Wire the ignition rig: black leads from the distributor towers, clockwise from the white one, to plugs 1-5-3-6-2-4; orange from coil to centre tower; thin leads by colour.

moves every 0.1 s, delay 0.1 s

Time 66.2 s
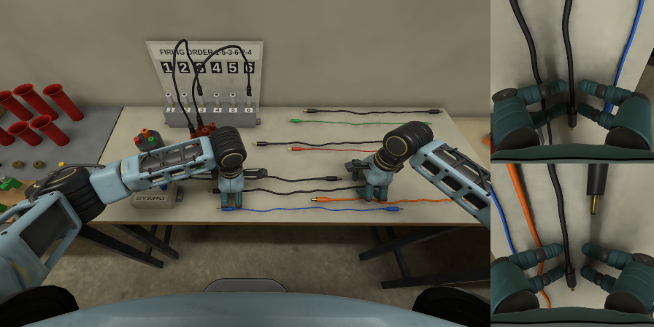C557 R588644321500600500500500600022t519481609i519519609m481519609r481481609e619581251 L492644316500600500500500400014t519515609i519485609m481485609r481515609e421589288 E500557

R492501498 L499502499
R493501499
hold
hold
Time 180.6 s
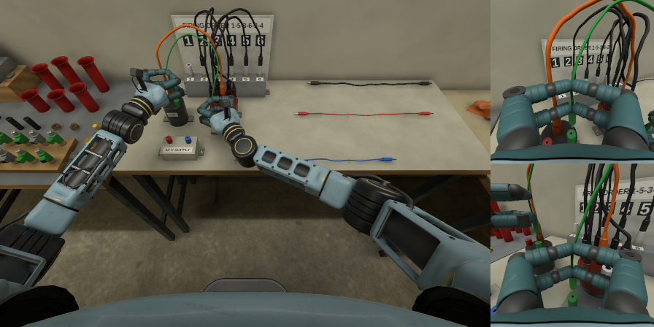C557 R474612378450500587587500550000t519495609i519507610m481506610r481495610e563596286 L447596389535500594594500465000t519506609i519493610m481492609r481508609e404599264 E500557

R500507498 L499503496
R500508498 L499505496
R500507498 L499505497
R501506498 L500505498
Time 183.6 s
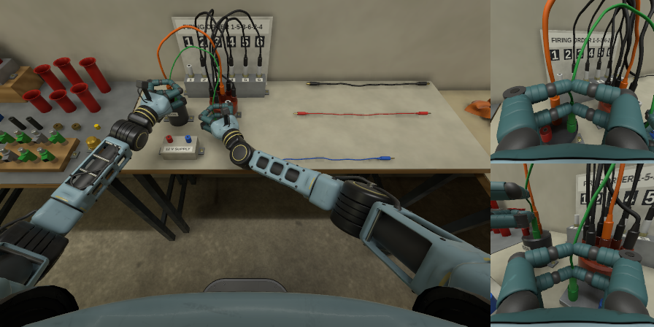C557 R473620381450500587587500550000t519496609i519507610m481506609r481495609e556597288 L446604391535499594594500465000t519505609i519493609m481493609r481507609e405600268 E500557

R501500499 L501499500500500500500
R501498499 L501498499
R501498498 L501497498
R501498498
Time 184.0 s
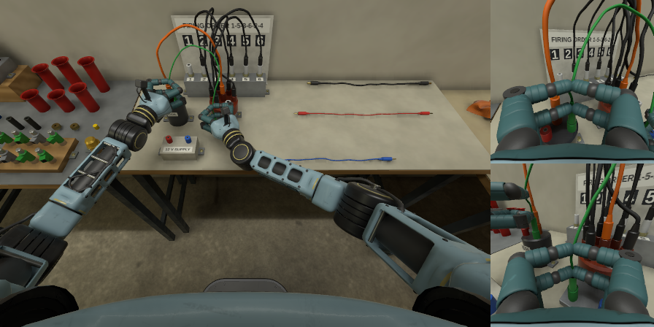C557 R474619379450501587587500550000t519496609i519507610m481505609r481495609e558598285 L446604389535500594594500465000t519505609i519493609m481493609r481507609e405600264 E500557

Lt500495496i500508494m500507494r500493494
Lt500497498i500505497m500505497r500496497
Rt500507495i500489492m500490492r500510492
Rt500505497i500492495m500493495r500507495 Lt500496497i500507496m500506496r500495496
Rt500504497i500493496m500494496r500506496 Li500506497m500505497r500496497
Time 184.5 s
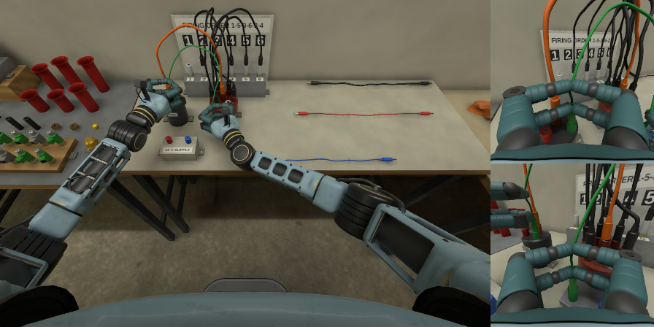C557 R474619378450501587587500550000t519496609i519507610m481505609r481495609e559598284 L446603388535499594594500465000t519505609i519493609m481493609r481507609e405600263 E500557

hold
hold
Lt500496497i500505496
hold
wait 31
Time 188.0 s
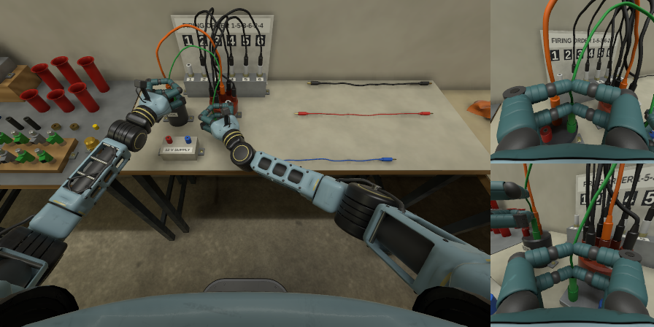C557 R474619378450500587587500550000t519496610i519508610m481506610r481495610e559598284 L446603388535499594594500465000t519505609i519493609m481493609r481507609e405600263 E500557

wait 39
Rt500503497i500494496m500495496r500505496 Lt500497498i500504497m500503497r500497497
Rt500497499i500500498m500501498r500498498 Lt500503499i500499498m500498498r500502499
Rt500489499i500508498m500509499r500490499 Lt500510500i500491500m500491500r500509500
Rt500487500i500511500m500512500r500487500 Lt500512500i500489500m500489501r500511501
Rt500489500i500510500m500512500r500488500 Lt500511500i500490500
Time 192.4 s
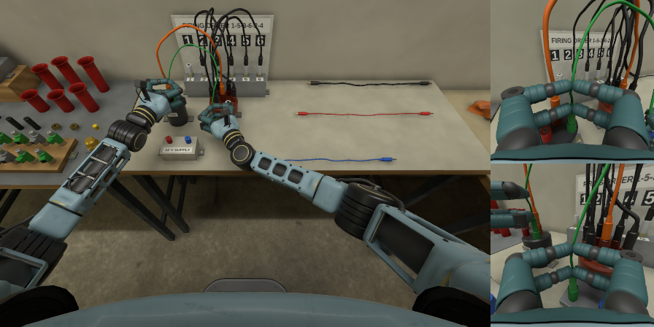C557 R474619378450500587587500550001t519492609i519509609m481508609r481492609e559598284 L446603388535499594594500465002t519509609i519491609m481491608r481509608e405600263 E500557

Rt500495500m500507500r500493500 Lt500505500
Rm500503500r500498500 Li500498500
Ri500501500 Lr500501500
R503499497e502498502 L501498497
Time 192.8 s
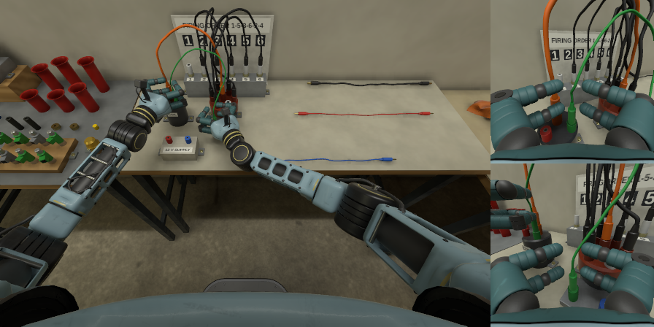C557 R474619378450500587587500550021t519481609i519519609m481519609r481481609e559598284 L446603388535499594594500465021t519519609i519481609m481482610r481518609e405600263 E500557

R505499492e508500500 L499498492
R511499485500498500500 L496499485499501501500
R519499475499495499500 L494500475496502502500
R527500468498490498500 L494500471491504503500
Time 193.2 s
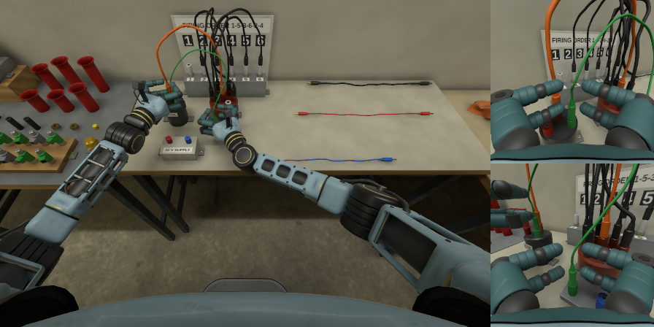C557 R476619375449501586586500551021t519482609i519519609m481519609r481482609e562598284 L445603385535500594594500465021t519519609i519482609m481482610r481518609e404601261 E500557

R532500467497484498500 L497500473487506505500
R534501469495481497500 L503500477484508507500
R536502474494479496500 L509501481482510509500e464451510
R539503478494480494500 L516501480481510509500e470451514
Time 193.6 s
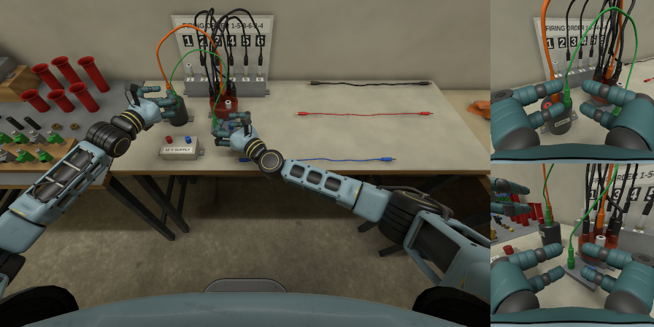C557 R486620365435506576576500565021t519482609i519519609m481519609r481482609e580598280 L445604377541516590591500458021t519519609i519482609m481482610r481518609e394594257 E500557

R545505481493481493500e534509465 L525501476482511510500
R552506481493483491500e529511461 L535501471483512510500
R558506481492485489500e530503465 L544499467484513510500
R560503481492486487500 L547498466484514510500
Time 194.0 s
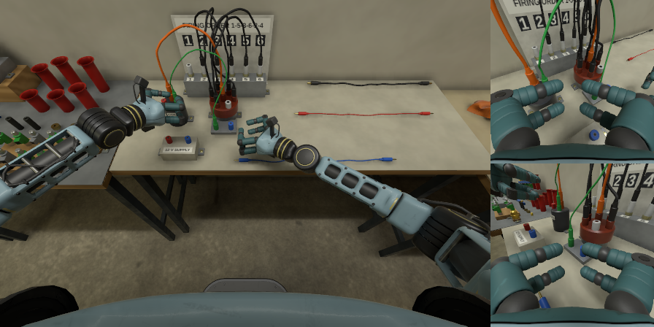C557 R501622358422518560561500580021t519482609i519519609m481519609r481482609e594598271 L454605369549539578585500447021t519519609i519482609m481482610r481518609e386580260 E500557

R559499480491487486500 L545498466485515511500
R556495480490488484500 L537499468486515511500
R551491480490488483500 L528500471488515511500
R547489482491489482500 L520501475488515511500
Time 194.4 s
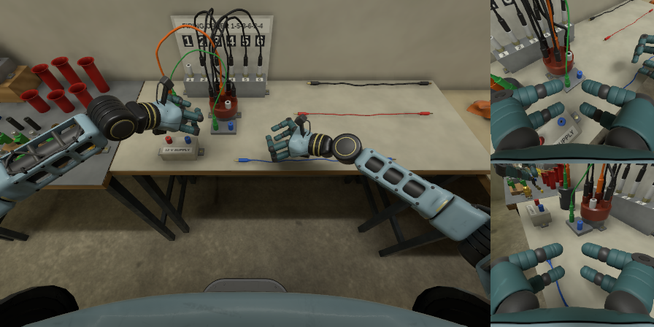C557 R520622351419537545548500588021t519482609i519519609m481519609r481482609e606591264 L467606357554558562575500434021t519519609i519482609m481482610r481518609e386577266 E500557

R544490484491489481500 L515502480489515511500
R542491486492490481500 L513503484489515512500
R541491489492490480500 L511503486489515513500
R541492490492491480500 L510503487490515513500
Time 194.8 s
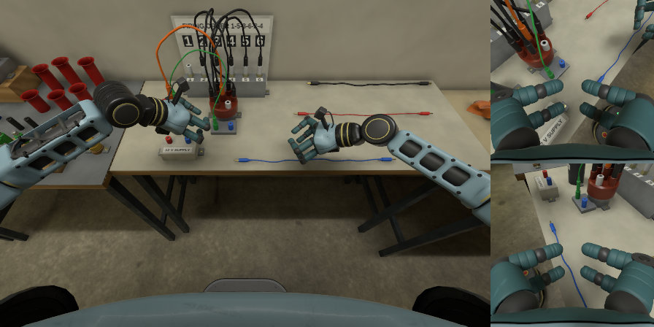C557 R535620345425558530537499593021t519482609i519519609m481519609r481482609e615580263 L473607350554572544562501422021t519519609i519482609m481482610r481518609e389576271 E500557

R541492491493491480500 L509503488490515514500
R540492491493491480500 L508503489491515515500
R540492492494491479500 L508503490492515515500
R540493492495491479500 L507504490492514515500
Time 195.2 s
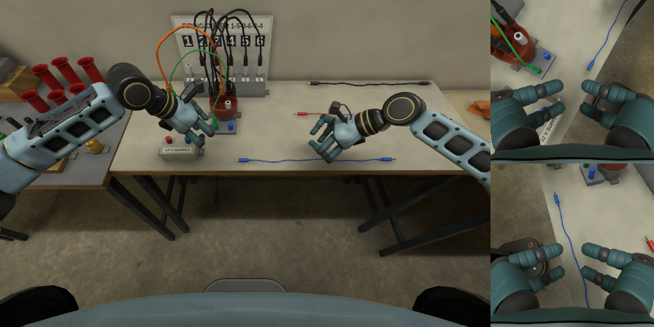C557 R549618342438576518526499596021t519482609i519519609m481519609r481482609e618573263 L476608346547584526547500412021t519519609i519482609m481482610r481518609e394575279 E500557

R539493492495491479500 L506504490493514516500
R538493492496491479500 L506504489494514516500
R537493492496491478500 L506503489495515517500
R536493491497492478500 L507504488495515517500
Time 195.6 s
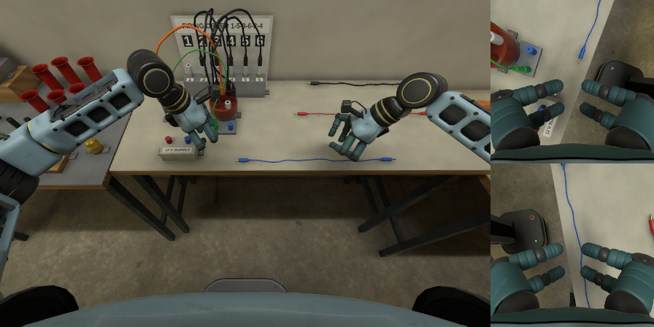C557 R563616339456590508516499599021t519482609i519519609m481519609r481482609e619568265 L478610342534593511531500405021t519519609i519482609m481482610r481518609e401573286 E500557

R534492491497492478500 L507503488496514517500
R528492490498493478500 L508503486497514516500
R520492490498494479500 L508502485498513516500
R511493489499495481500 L509502483498512514500
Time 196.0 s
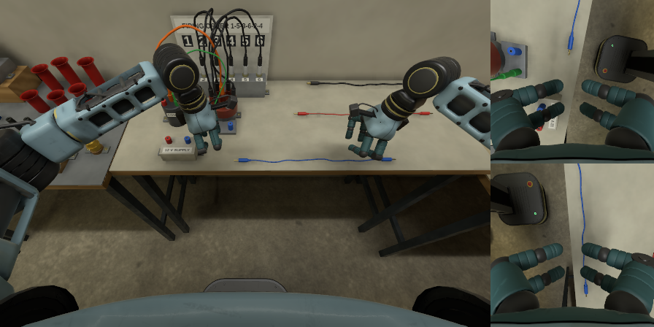C557 R574614336479598502506499600021t519482609i519519609m481519609r481482609e619565266 L480612338516599503514500401021t519519609i519482609m481482610r481518609e409570292 E500557

R505494490499496484500e497495508 L509500484499510512500
R502496491499497488500 L509500486499508509500
R501498493500498492500 L508499490500505506500
R501499495500499495500 L506500493500503503500
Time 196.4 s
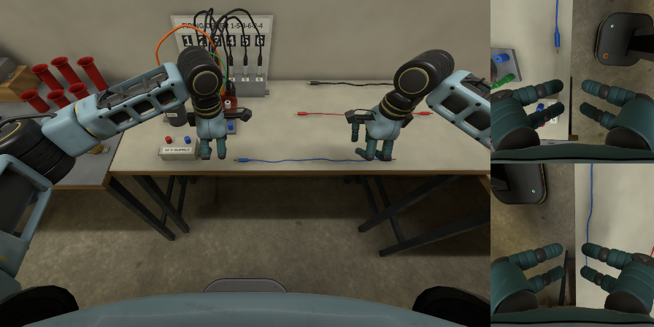C557 R577612333497600500501500600021t519482609i519519609m481519609r481482609e619563267 L483612333502600500502500400021t519519609i519482609m481482610r481518609e415569296 E500557

hold
hold
hold
hold
hold
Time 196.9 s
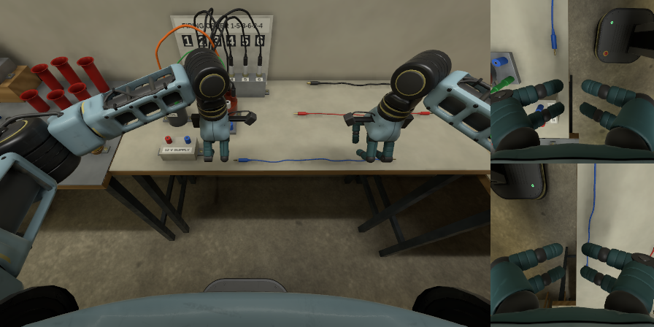C557 R577612332500600500501500600021t519482609i519519609m481519609r481482609e619563267 L484612332500600500501500400021t519519609i519482609m481482610r481518609e417568297 E500557

L498499499
R497499499 L497500499
hold
L498500499
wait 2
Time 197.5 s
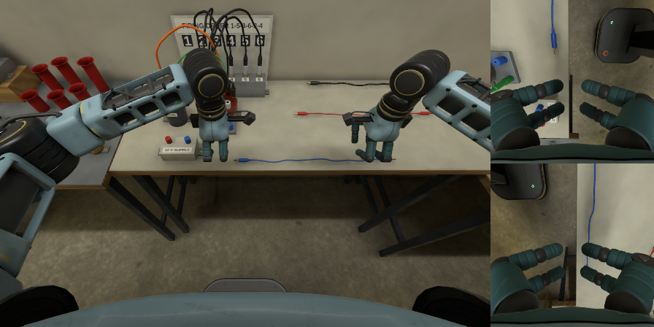C557 R577612332500600500501500600021t519482609i519519609m481519609r481482609e619563268 L484612332500600500501500400021t519519609i519482609m481482610r481518609e417569297 E500557

R500501499t500492502i500508502m500508502r500492502 L499501499t500508502i500492502m500492501r500508501
R500502499t500480512i500521514m500521514r500479514 L499502499499500500500t500519512i500479514m500479513r500521513
R499502499t500473521i500532522m500532522r500467522 Lt500527520i500468521m500468521r500532521
R499501499t500466518i500534518m500534518r500465518 Lt500534519i500466519m500466519r500534519
Rt500476510m500524510r500476510 Lt500524510
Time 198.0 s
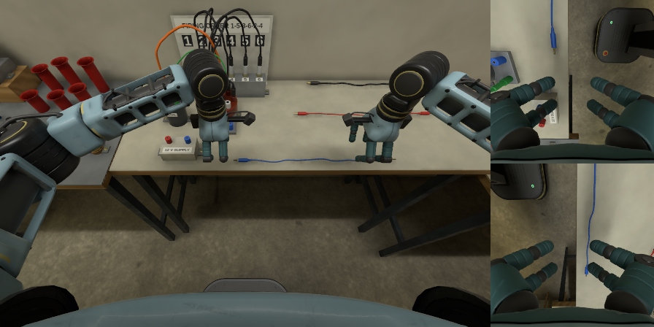C557 R577613332500600500501500600056t519464621i519536622m481536622r481465622e619563268 L484613332500600500501500400055t519536621i519465621m481465621r481535621e417569297 E500557

Rt500484502i500516502m500516502r500484502 Lt500516503i500484503m500484503r500516503
hold
Rm500504500 Lt500503500r500505500
B502498500
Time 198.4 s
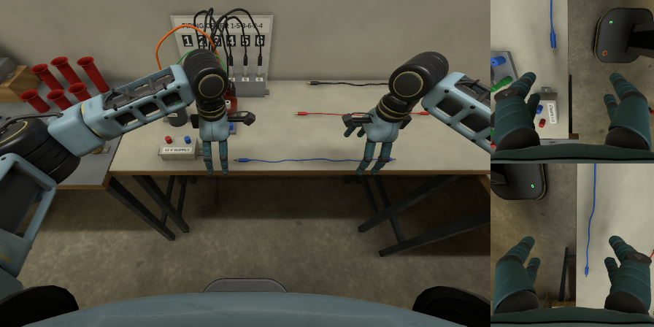C557 R577613332500600500501500600108t519438631i519562631m481562631r481438631e619563268 L484613332500600499501499400107t519562631i519439631m481439631r481561631e417569297 E500557

B505494500
B510487500
B516480500
B522473500
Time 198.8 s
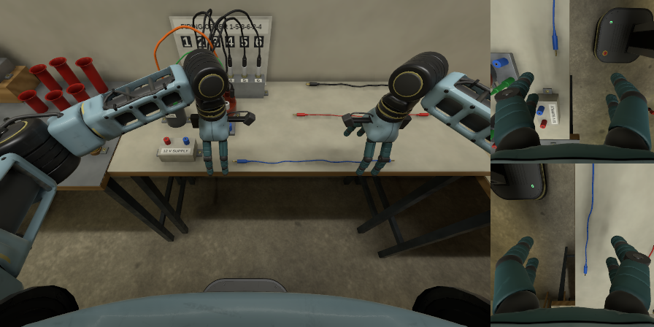C557 R577613332501600501501499600110t519437631i519563631m481563631r481437631e620563268 L484613333501600500501500400109t519563631i519437631m481437631r481563631e418569297 E500557

B526467500
B530462500
B534458500
B538454501
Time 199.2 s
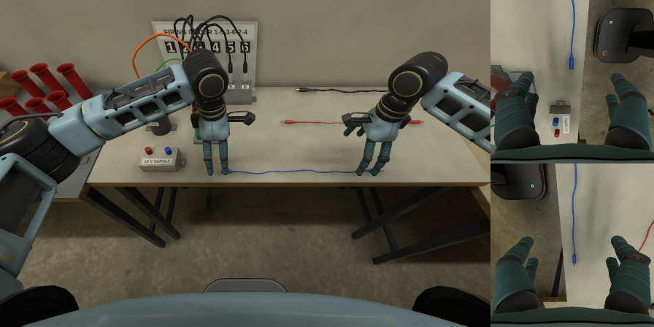C557 R577613332500600500501500600110t519437631i519563631m481563631r481437631e619563268 L484613333500600499501499400109t519563631i519437631m481437631r481563631e417569297 E500557

B541450501
B543447500
B545444500
B546443500
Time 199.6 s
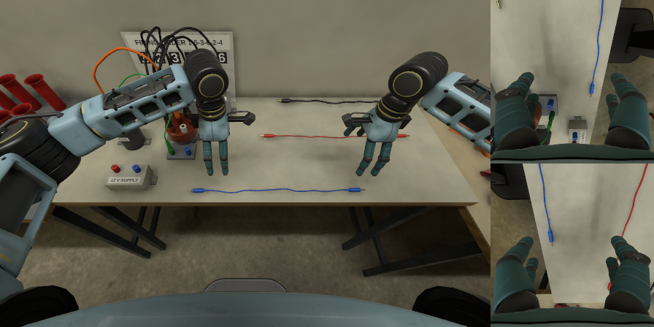C557 R577613332500600500501500600110t519437631i519563631m481563631r481437631e619563268 L484613333500600499501499400109t519563631i519437631m481437631r481563631e417569297 E500557

B546443500
B545443500
B545444501
B543446501
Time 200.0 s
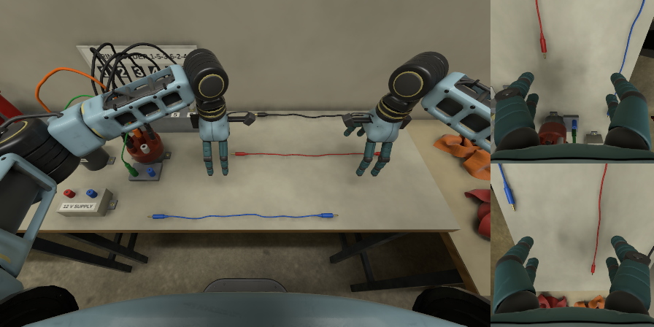C557 R577613332500600500501500600110t519437631i519563631m481563631r481437631e619563267 L484613332500600499501499400109t519563631i519437631m481437631r481563631e417569296 E500557

B541450500
B538453500
B535457500
B531461500
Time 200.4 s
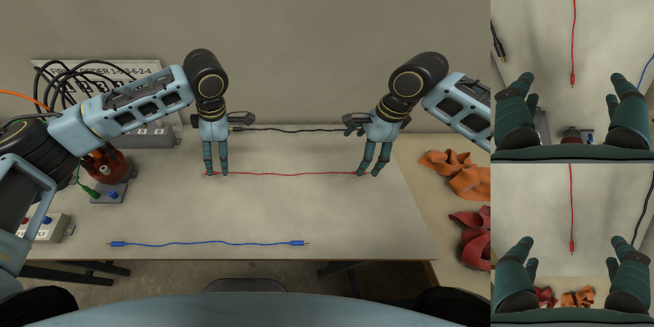C557 R577613332500600500501500600110t519437631i519563631m481563631r481437631e618563267 L483613332500600499501499400109t519563631i519437631m481437631r481563631e416569296 E500557

B527467500
B522473500
B517479500
B512485500
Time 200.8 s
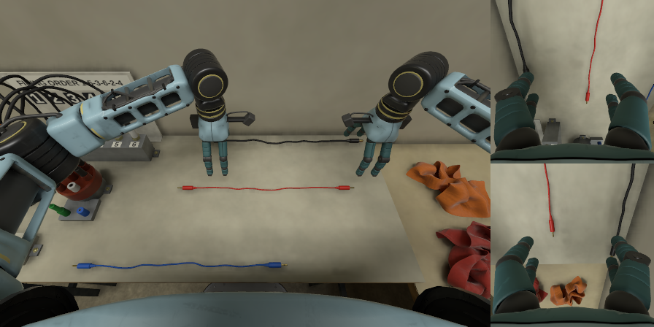C557 R576613332500600500501500600110t519437631i519563631m481563631r481437631e618563267 L483613332500600499501499400109t519563631i519437631m481437631r481563631e415569296 E500557

B506492500
hold
hold
hold
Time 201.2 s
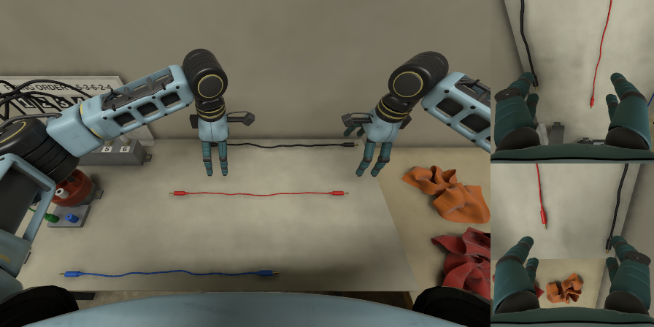C557 R576613332500600500501500600110t519437631i519563631m481563631r481437631e618563267 L483613332500600499501499400109t519563631i519437631m481437631r481563631e416569296 E500557

hold
hold
hold
hold
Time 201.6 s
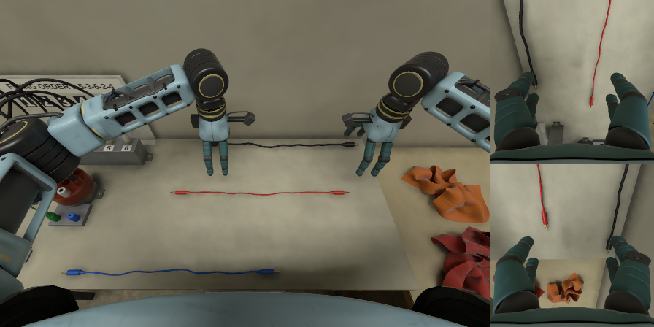C557 R577613332500600500501500600110t519437631i519563631m481563631r481437631e619563268 L484613332500600499501499400109t519563631i519437631m481437631r481563631e417569297 E500557

hold
R499502501 L499502501
R500505505 L500506505501500500500
R501511512 L501512513
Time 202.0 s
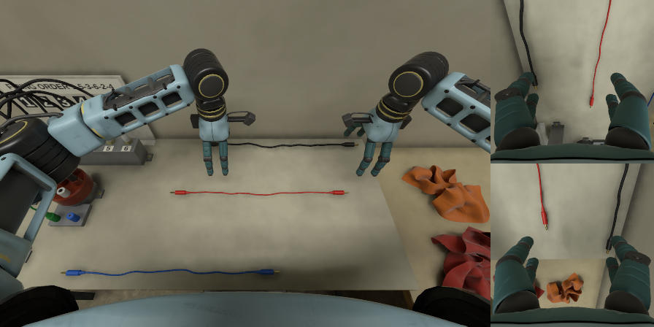C557 R577613332500600500501500600110t519437631i519563631m481563631r481437631e619563268 L484613333500600499501499400109t519563631i519437631m481437631r481563631e417569297 E500557

R501516518 L501517519
R501518524500500500500 L501519525
R501518526 L501519527
R502518522 L501518523
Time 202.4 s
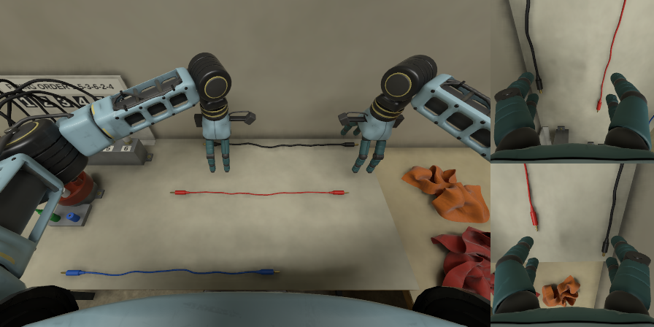C557 R577618338500600500501500600110t519437631i519563631m481563631r481437631e616566271 L484618338500600500501500400109t519563631i519437631m481437631r481563631e420570297 E500557

R501517514 L501518515
R500514506 L500514507
R499510502 L500510501
L499505499
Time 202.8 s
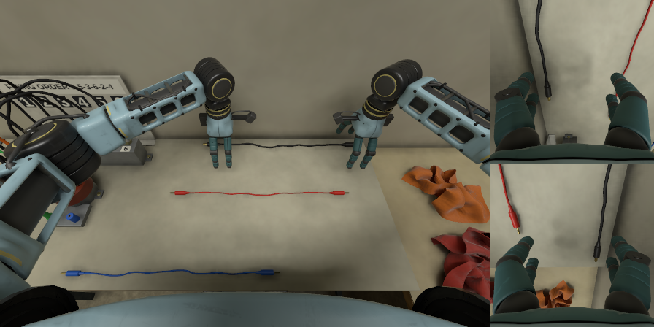C557 R578624344500600500501500600110t519437631i519563631m481563631r481437631e612568275 L485624345500600500501500400109t519563631i519437631m481437631r481563631e424571298 E500557

hold
hold
L499500499
hold
R500500499 L498501500
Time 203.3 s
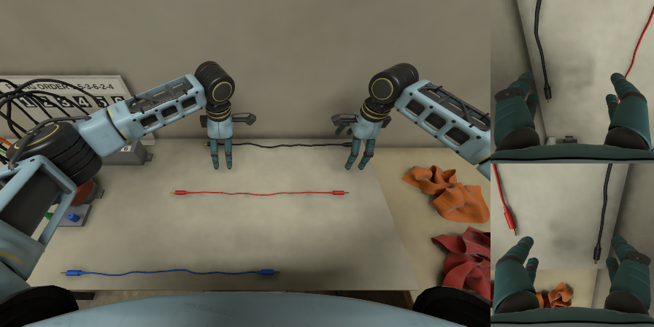C557 R578626344500600500501500600110t519437631i519563631m481563631r481437631e612569275 L485626345500600500501500400109t519563631i519437631m481437631r481563631e424572298 E500557

R502505502497500500500 L494505502497500500500
R506510505494500500500 L490510505494501500500
R509516509491500500500 L485516509491501500500
R510520511490500500500 L483520511490501500500
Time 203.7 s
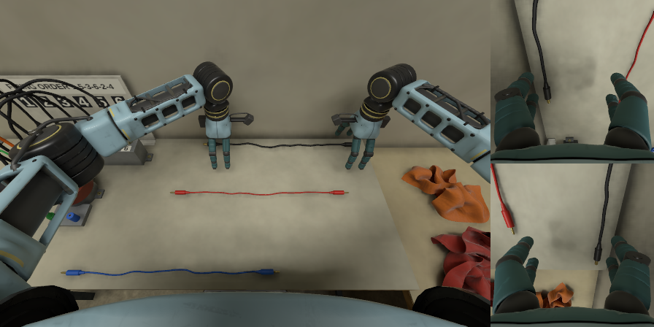C557 R580628346500600496501504600110t519437631i519563631m481563631r481437631e611569277 L483628346500600496500496400109t519563631i519437631m481437631r481563631e425572298 E500557

R507520508493500500500 L486520508493501500500
R504518503 L492518504
R501513499 L497514500
R500509498 L499510498
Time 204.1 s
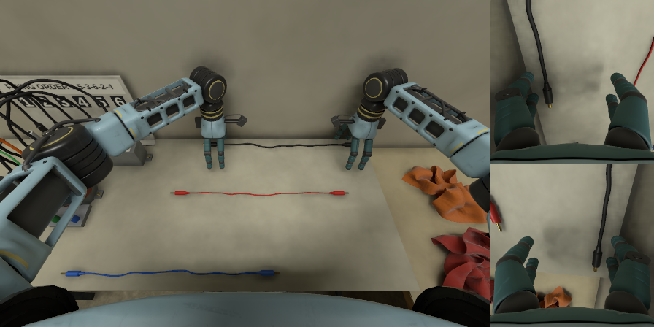C557 R582635348500599488501512599110t519437631i519563631m481563631r481437631e605572281 L479635349500599488499488401109t519563631i519437631m481437631r481563631e428574298 E500557

R499505497 L499506497
R499503496 L499503496
R499501493 L499501493
R499500489 L499500489
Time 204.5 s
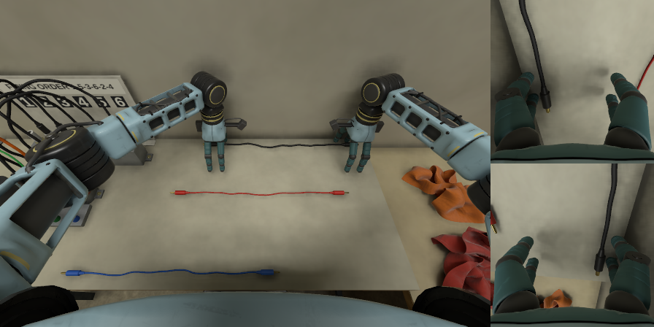C557 R582637347500599488501512599110t519437631i519563631m481563631r481437631e605573281 L479637348500599488499488401109t519563631i519437631m481437631r481563631e428575298 E500557

R499499482 L499499482
R499499476 L499499476
R499499473 L499499472e483502494
R499499472 L499499472
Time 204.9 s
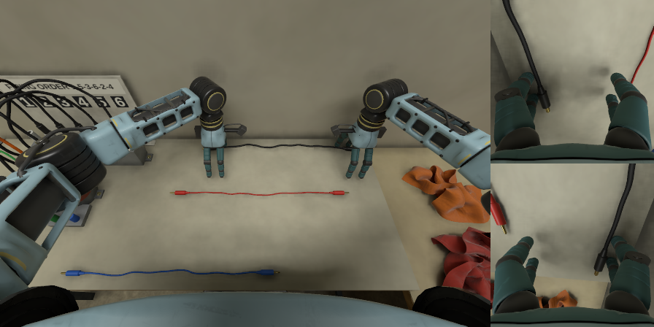C557 R582637342500599488501512599110t519437631i519563631m481563631r481437631e609573277 L479637342500599488499488401110t519563631i519437631m481437631r481563631e424576296 E500557

R499499477 L499499477
R499498483 L499499483
R500494492 L499495492
R500489499 L499490498499500500500
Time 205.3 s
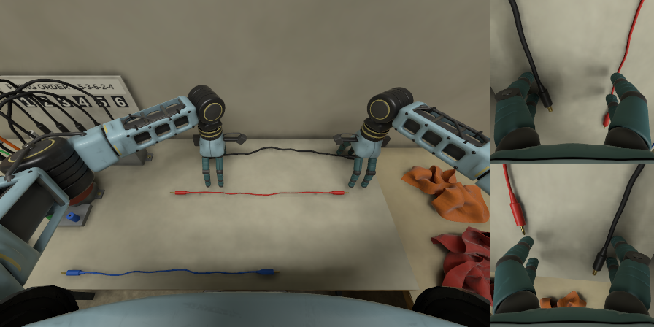C557 R582637335500599489501511599110t519437631i519563631m481563631r481437631e613572272 L479637335500599489499489401110t519563631i519437631m481437631r481563631e419577294 E500557

R499481501 L500482501
R499477501 L500477501
R499481499 L500481500
hold
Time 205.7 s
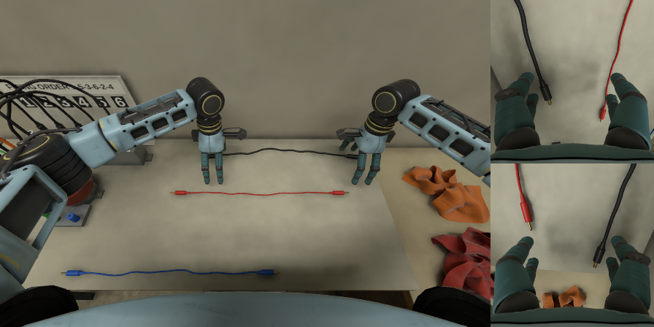C557 R582631335500599488501512599110t519437631i519563631m481563631r481437631e614570271 L479631336500599488499488401110t519563631i519437631m481437631r481563631e419576295 E500557

hold
L499499499
hold
Rt500507500i500494500m500494500r500507500 Lt500495500i500506500m500505500r500494500
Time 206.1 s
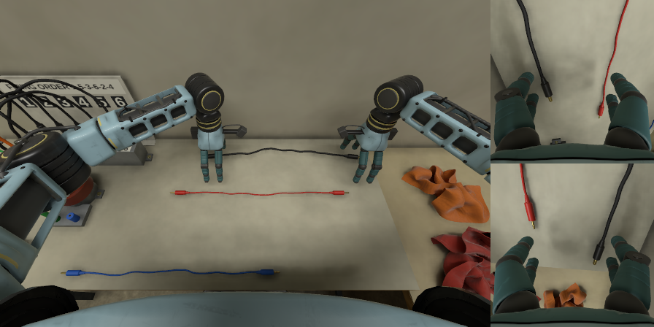C557 R582630335500599488501512599110t519437631i519563631m481563631r481437631e614570272 L479630336500599488499488401110t519563631i519437631m481437631r481563631e418575295 E500557

R499499500t500513500i500488500m500488500r500513500 Lt500489500i500512500m500511500r500488500
Rt500512500i500488500m500488500r500512500 Lt500489500m500511500
R499499501t500512500i500488500m500489500r500512500 L500500501t500490499i500511499m500511499r500489499
R499499501t500512492i500488497m500489497r500512495 L500500502501500500500t500490497i500511497m500510499r500489498
